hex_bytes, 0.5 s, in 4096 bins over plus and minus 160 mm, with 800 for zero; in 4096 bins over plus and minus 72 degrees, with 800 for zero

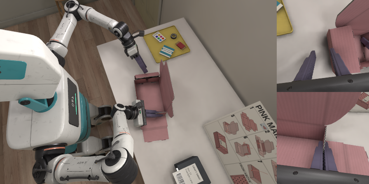R 87 843 207, 80 59 9, 11 1 -99, 2. L 8 793 473, 45 80 -40, 10 -49 -87, 42. Base. Camera 863, -4 93 38, 100 4 0

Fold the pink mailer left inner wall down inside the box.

800800800800800800F7C8098037DC7E98007F7A3E800800800
